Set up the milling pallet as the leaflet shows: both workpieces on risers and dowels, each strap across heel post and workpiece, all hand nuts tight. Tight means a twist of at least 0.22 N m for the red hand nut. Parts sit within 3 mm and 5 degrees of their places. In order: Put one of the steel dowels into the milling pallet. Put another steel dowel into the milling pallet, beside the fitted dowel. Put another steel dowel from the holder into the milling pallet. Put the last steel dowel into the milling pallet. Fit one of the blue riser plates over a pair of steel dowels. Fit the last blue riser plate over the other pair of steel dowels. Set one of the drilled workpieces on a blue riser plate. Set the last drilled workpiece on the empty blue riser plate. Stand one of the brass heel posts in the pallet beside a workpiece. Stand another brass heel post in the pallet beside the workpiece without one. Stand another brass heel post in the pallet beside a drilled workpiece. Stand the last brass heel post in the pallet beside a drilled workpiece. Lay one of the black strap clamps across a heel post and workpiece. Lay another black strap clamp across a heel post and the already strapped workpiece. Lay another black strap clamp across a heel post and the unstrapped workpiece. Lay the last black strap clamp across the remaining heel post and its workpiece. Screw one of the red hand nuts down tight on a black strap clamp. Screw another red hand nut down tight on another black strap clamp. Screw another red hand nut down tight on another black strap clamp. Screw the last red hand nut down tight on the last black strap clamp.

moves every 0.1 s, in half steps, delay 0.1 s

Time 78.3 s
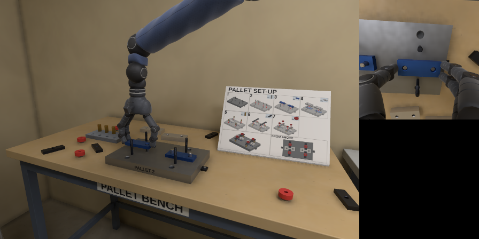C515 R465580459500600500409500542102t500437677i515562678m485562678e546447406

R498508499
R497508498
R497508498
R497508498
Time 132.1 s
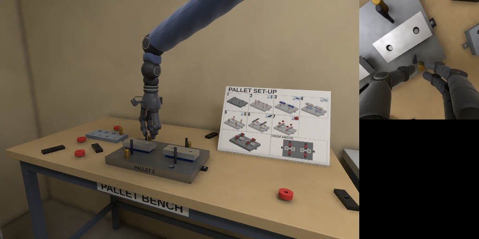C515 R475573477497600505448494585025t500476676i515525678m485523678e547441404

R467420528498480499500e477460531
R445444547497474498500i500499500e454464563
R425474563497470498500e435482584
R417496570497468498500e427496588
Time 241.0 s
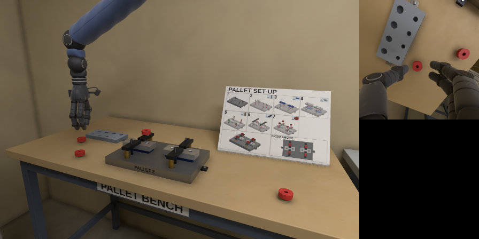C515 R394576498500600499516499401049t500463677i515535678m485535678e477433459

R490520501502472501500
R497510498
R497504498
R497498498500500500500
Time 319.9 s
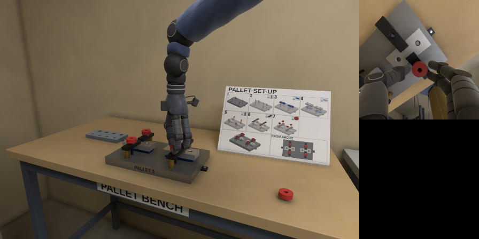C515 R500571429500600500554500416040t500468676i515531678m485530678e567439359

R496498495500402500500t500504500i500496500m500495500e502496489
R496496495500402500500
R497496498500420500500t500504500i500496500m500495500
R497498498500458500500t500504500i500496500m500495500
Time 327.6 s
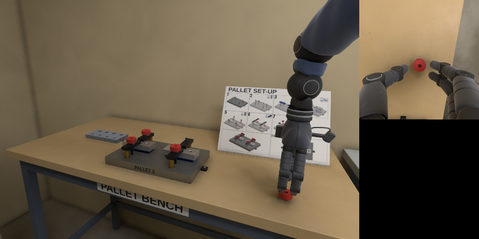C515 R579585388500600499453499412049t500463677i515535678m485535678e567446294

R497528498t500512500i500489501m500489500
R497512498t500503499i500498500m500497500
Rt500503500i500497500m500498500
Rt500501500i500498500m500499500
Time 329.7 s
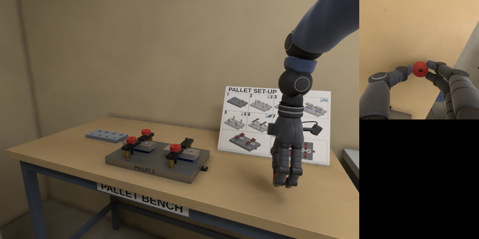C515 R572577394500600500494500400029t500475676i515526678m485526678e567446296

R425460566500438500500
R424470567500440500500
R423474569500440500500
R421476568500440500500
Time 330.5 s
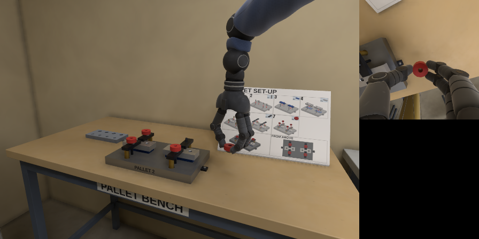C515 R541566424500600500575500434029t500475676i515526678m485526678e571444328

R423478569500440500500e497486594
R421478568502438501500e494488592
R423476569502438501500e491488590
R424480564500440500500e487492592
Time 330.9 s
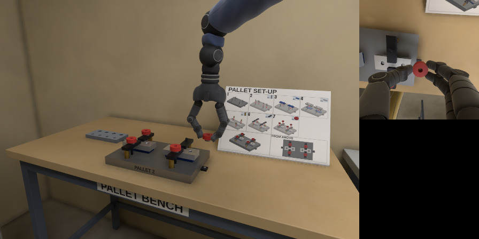C515 R525562439500600500597500474029t500475676i515526678m485526678e569441348

R429486561500442500500e481490590
R441498549500448500500
R454508537502458501500
R471514522501470503500
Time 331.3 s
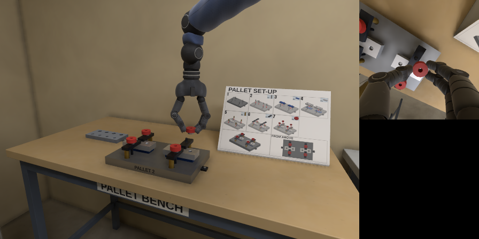C515 R512563451500600500599500515029t500475676i515526678m485526678e565439365

R487514508502480501500
R496508499
R497502498500498500500
hold
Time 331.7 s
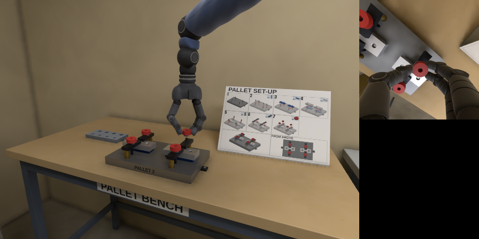C515 R511565451500600500598500521029t500475676i515526678m485526678e565440367

hold
hold
R498500499
R498504499
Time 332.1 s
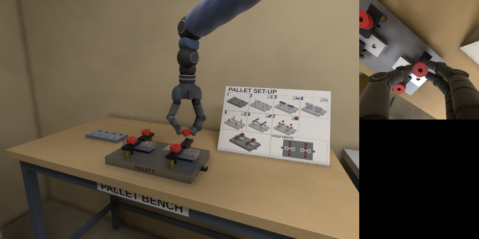C515 R511565452500600499598501521029t500475676i515526678m485526678e565440368

R498508499
R497508498
R497508498
R497508498
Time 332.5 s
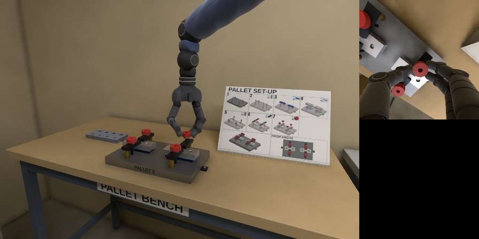C515 R511568452500600499598501521029t500475676i515526678m485526678e564441368

R499508497
R499510497
R497510498
R497504498
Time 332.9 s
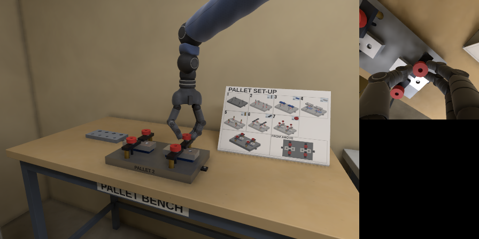C515 R511570452500600499598500521028t500475676i515526678m485525677e564442369

R498496499
hold
hold
hold
hold
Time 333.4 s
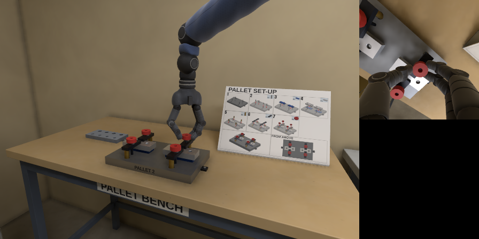C515 R511570452500600499598500521028t500474676i515526678m485525678e564442369

hold
R498496499500540500500t500511496i500491497m500492498
R497498501500580500500t500516494i500488496m500489497
R497498501500596500500i500487496
R498496499500596500500e501504498
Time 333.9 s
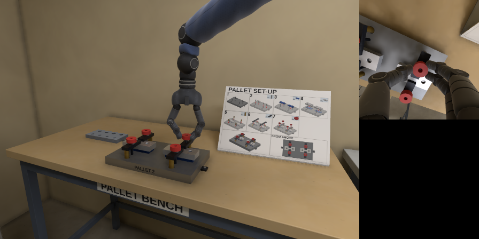C515 R511570452500600500594500467028t500475676i515525678m485525677e564443368

R498496499500598500500
R498496499500598500500
R498496499500596500500
R499496497500596500500e500504500
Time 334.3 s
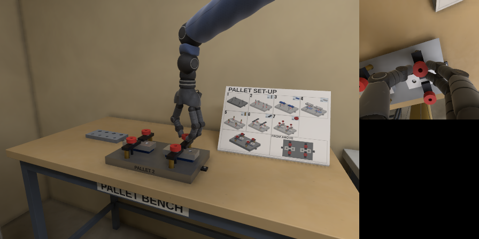C515 R511570452499600500550500413028t500475676i515525678m485525677e565445368

R499496497500598500500
R499496497500598500500
R499496497500598500500
R499498497500598500500e500504500
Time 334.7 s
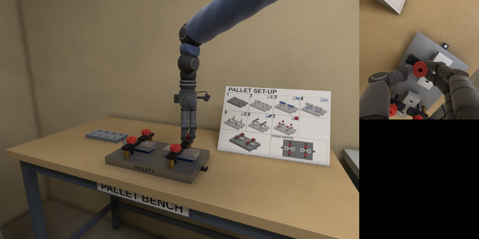C515 R512570453500600500489500401028t500475676i515525678m485525677e565446367

R498496496500598500500
R498496496500596500500
R498498496500596500500
R498496496500598500500e501506496
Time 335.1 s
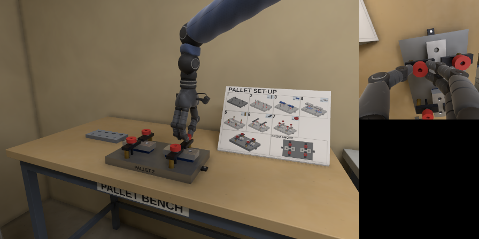C515 R512570452500600501427500432027t500475676i515525678m485525677e565447366

R496496495500598500500
R496498495500598500500
R496496495500596500500e500504500
R496496495499596502500
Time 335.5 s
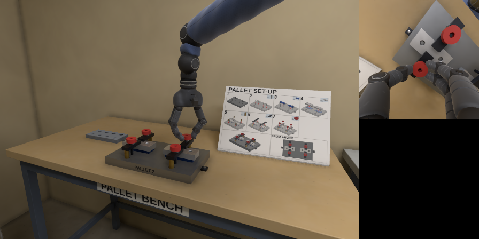C515 R512570452500600501400500497027t500475676i515525678m485525678e565447366

R495496497499598502500
R495498497500598500500
R495496497500596500500e499504502
R495496497500596500500
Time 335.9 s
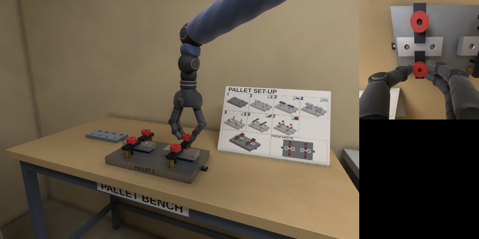C515 R512570451500600500422500563027t500475676i515525678m485525678e565448366

R495498497500598500500
R495496497500598500500
R494496498499598502500e499504502
R494498498499598502500
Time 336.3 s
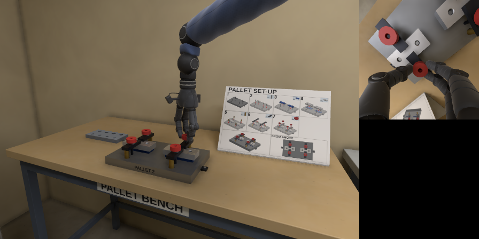C515 R512570451500600500483500599027t500475676i515525678m485525678e565450366

R494496498500598500500
R494496498500596500500
R496498499500594500500t500514495i500490497m500490497e500502500
R496496499500568500500t500506498i500496499m500496499
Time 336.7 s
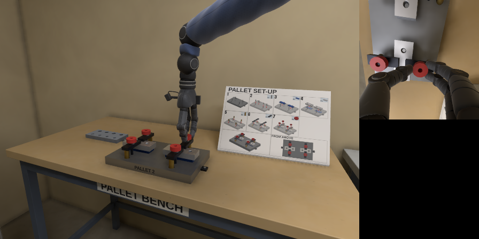C515 R511570451500600499551500586027t500475676i515525678m485525678e565451366

R496496499500536500500t500499500i500501500m500501500
Rt500498500i500502500m500502500
Rt500497500i500503500m500503500
R498498499500500500500t500497500i500503500m500503500
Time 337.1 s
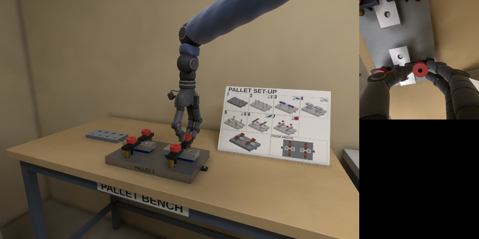C515 R511570451500600499564500577033t500472676i515528678m485528678e565451366

Rm500503500
R497496498500498500500t500498500
R497496498500468500500t500498500i500501500
R499496497500428500500i500501500
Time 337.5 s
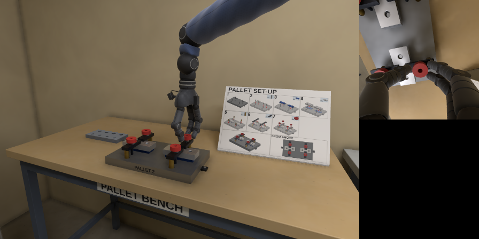C515 R511570451500600499558501582038t500469676i515529678m485530678e565451366

R499498497501406498500
R499498497501400498500e501494498
R498496499500400500500
R500494500500402500500
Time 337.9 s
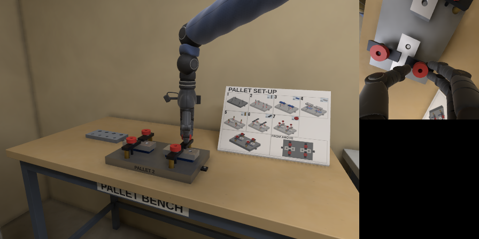C515 R512570451500600500490500600039t500469676i515530678m485530678e565450366

R499498497500404500500e500496500
R499498497500406500500
R498496499500406500500
R498496499501404498500
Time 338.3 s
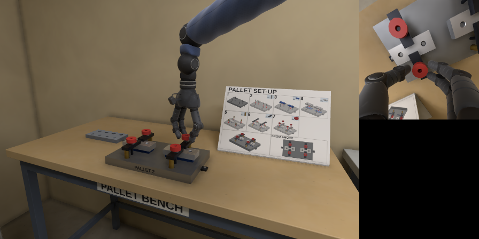C515 R512570451500600500428500570039t500469676i515530678m485530678e565449366

R498496499501404498500e500496500
R499496502500406500500
R499496502500404500500
R498498499500402500500e501494498
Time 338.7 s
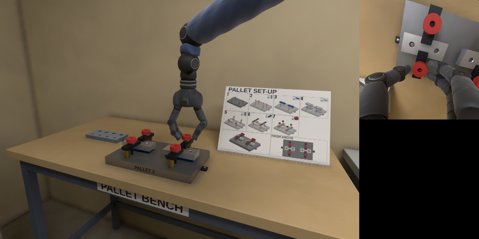C515 R512570452500600500400500507039t500469676i515530678m485530678e565448366

R497498498500402500500
R496496499501402498500
R496496499501400498500e499494504
R497496501500400500500
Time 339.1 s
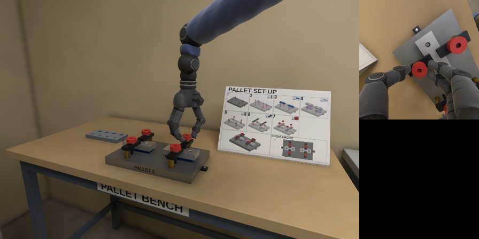C515 R512570452500600500427500431039t500469676i515530678m485530678e565446367

R497496501500400500500
R496496499500400500500
R497498498500402500500e500494500
R497496498500402500500
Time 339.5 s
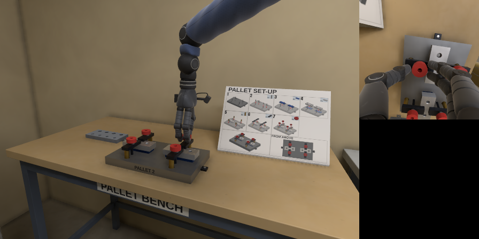C515 R512570452500600500482500402039t500469676i515530678m485530678e565446367

R496496499502402501500
R494498498502400501500e500498500
R497496498501400498500
R497496498501400498500
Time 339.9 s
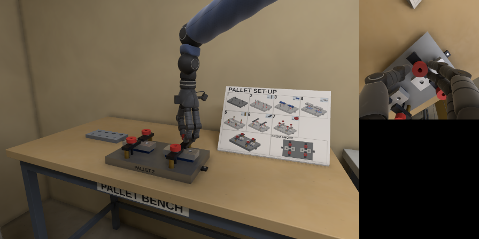C515 R511570452500600500553500415039t500469676i515530678m485530678e564444368

R496498495500402500500e500496500
R496498495500402500500
R497496498500400500500t500501500i500498500m500499500e500494500
R498496496500400500500t500504500i500495500m500495500
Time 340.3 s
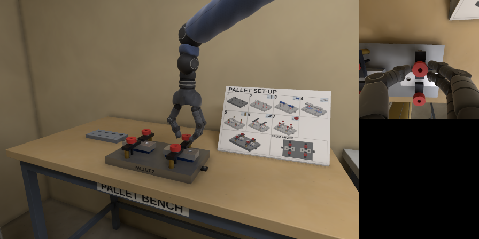C515 R511570452500600499598500481038t500469676i515529678m485530678e564443369

R498496496500402500500e501490503
R498498496500416500500t500504500i500495500m500495500
R498496499500452500500t500504500i500499500m500495500
Rt500501500i500498500m500499500
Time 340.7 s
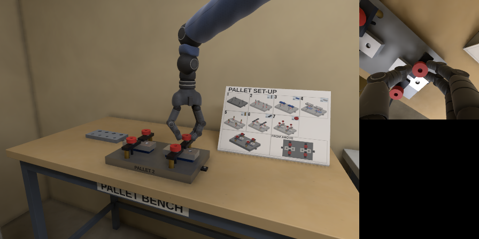C515 R511570452500600499596500529031t500473677i515526678m485525678e564442369

R497496498t500507498i500494498m500495498
Rt500513495i500489496m500490496
R497496498500516500500t500516494i500487496m500488496
R497496501500552500500
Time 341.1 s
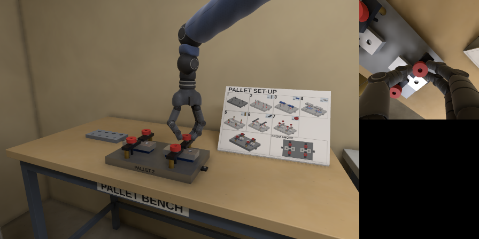C515 R511570452500600499598501520028t500475676i515525678m485525678e564442369

R497496501500584500500t500515495i500487496m500487496
R497494501501598498500e501506498
R498496499501600498500
R498496499500598500500
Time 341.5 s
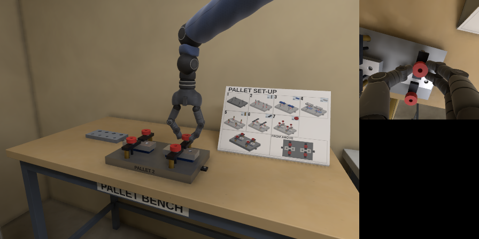C515 R511570452500600500592500460027t500474676i515525678m485524678e564443369

R498496499500598500500e503504492
R498496499500600500500
R498496499500600500500
R498496499500598500500
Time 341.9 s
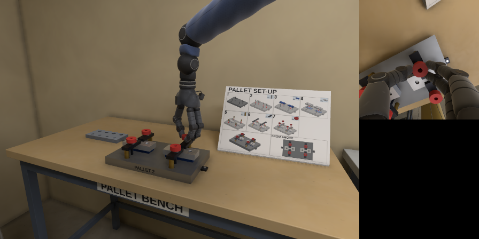C515 R511570452500600500533500406027t500474676i515525678m485524678e564445368

R498496499500598500500e502506494
R499496497500598500500
R499496497500598500500
R499496497500600500500e501502498
